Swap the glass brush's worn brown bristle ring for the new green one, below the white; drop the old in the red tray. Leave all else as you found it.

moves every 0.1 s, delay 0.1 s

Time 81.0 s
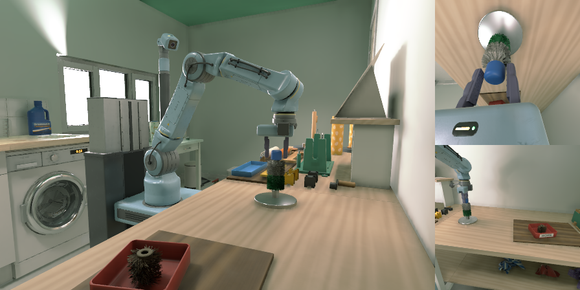C507 R551536446500600500598500479042e485462490

R499500509500445500500
R498500508500446501500
R495500507500447501500
R494500507500447500500
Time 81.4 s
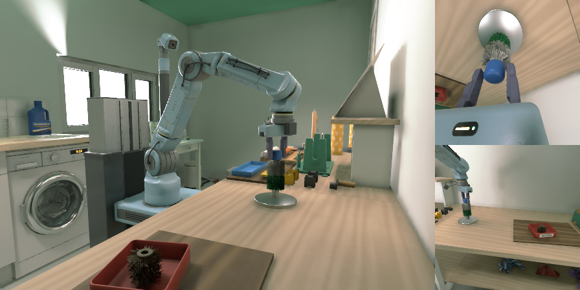C507 R550536450500600500575500567042e481461488

R493500505500448500500
R492500504500448500500
R491500502500448500500
R491500500500450500500
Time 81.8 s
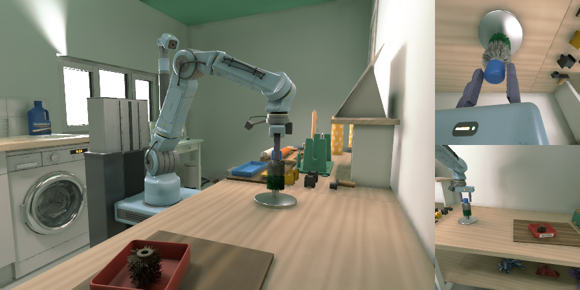C507 R546536452500600500505500600042e476459486

R492500499500450501500
R492500497500450500500e489499491
R492500496500450500500
R493500494500450500500
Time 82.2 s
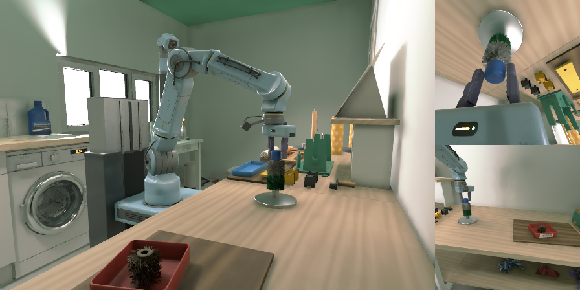C507 R543536451500600500434500575042e472459483

R496500493500449500500
R497500492500450500500
R498500492500450501500
R499500491500451501500
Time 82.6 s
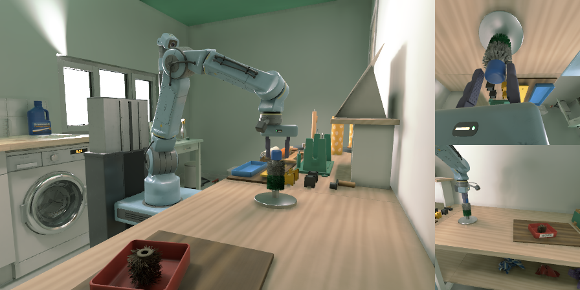C507 R541536448500600500400500508042e469460478

R501500491500450500500
R502500493500455500500
R504500495500464500500
R504500497500476500460
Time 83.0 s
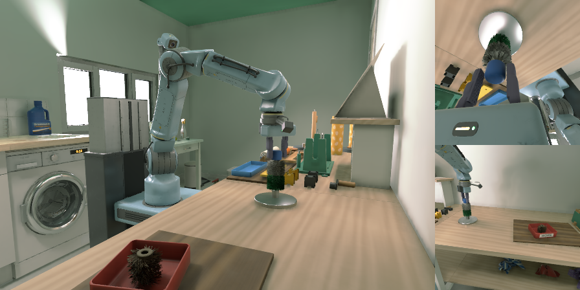C507 R542536444500600500417500444042e469462473

R503500500500489500460
R502500501500497500460
R501500501
hold
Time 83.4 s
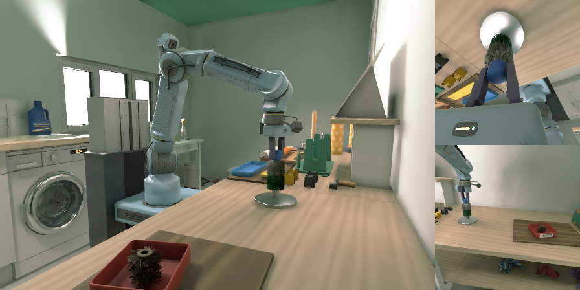C507 R543536444500600500423500436031e469463472

hold
hold
hold
R499501503500522500500e500499503
R498501506500544500500
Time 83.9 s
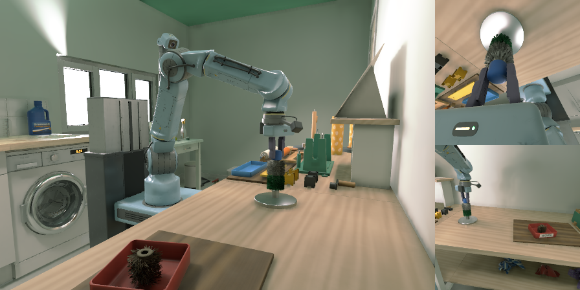C507 R543536445500600500420500440031e469463472

R498501507500550499500
R499501507500552499500
R501501507500551499500
R503501507500551499500
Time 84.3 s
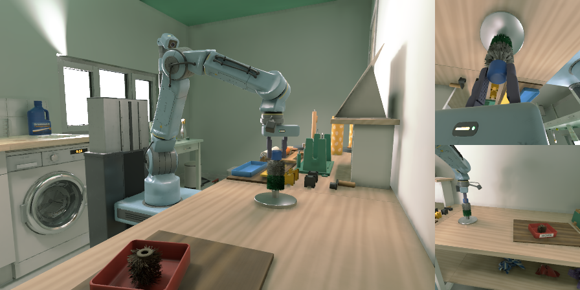C507 R542536448499600500402500522031e470460479

R504501507500551499500
R505501506500551499500
R506501505500551499500
R507501504500550499500
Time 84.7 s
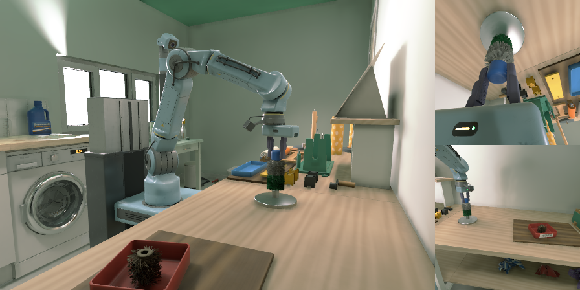C507 R544536450499600500447499585031e474459483

R508501503499551499500
R508501501499552499500
R508501500499552499500
R508501498499552499500
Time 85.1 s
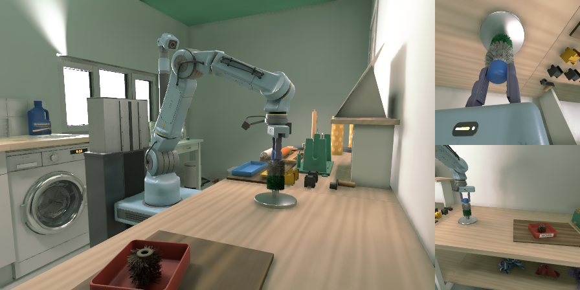C507 R547536451499600501522500598031e478460486

R507501497499551499500
R506501496499551499500
R505501494500553500500
R504501493500554500500e508503501
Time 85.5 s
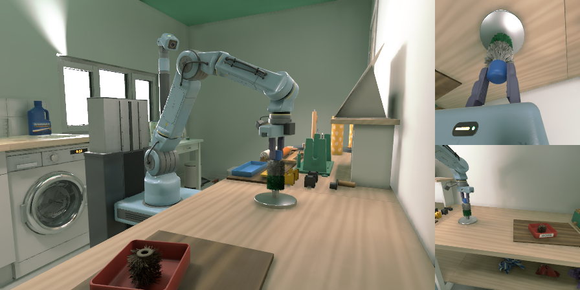C507 R549536449500600501585500553031e482461489

R503501493499554500500e506502501
R501501493500553500500e506502503
R499501493500554499500
R498501493500554500500
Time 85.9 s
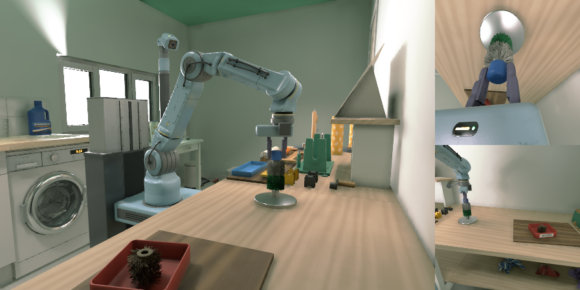C507 R550536446500600500596500473031e484462490

R496501494500554500500
R495501495500554499500
R494501496500553500500
R493501497500553500500
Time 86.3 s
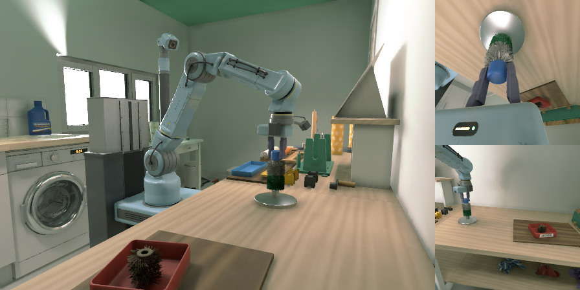C507 R548536444500600501546501411031e487462493

R493501499499553500500
R492501500499554500500
R493501502499553500500
R493501503499554500500
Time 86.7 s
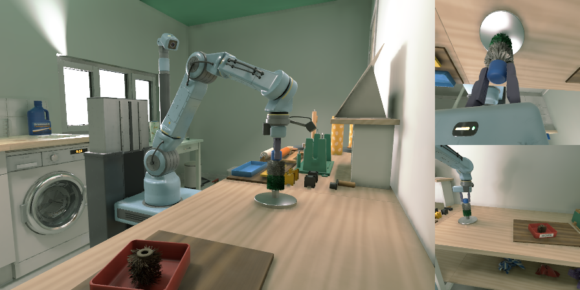C507 R545536444500600501467501406031e488461497

R494501505499554500500
R495501506499553500500
R497501505500536500500
R499501502500514500500
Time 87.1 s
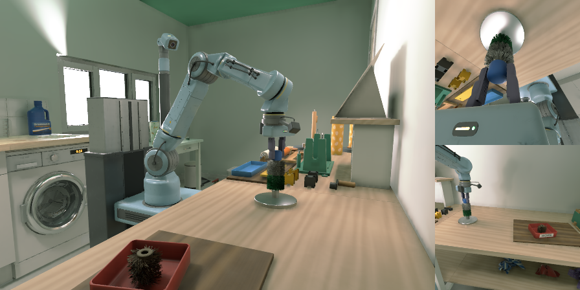C507 R543536445500600500413500451031e489461502

hold
R500501501
R500501501500499500511
hold
hold
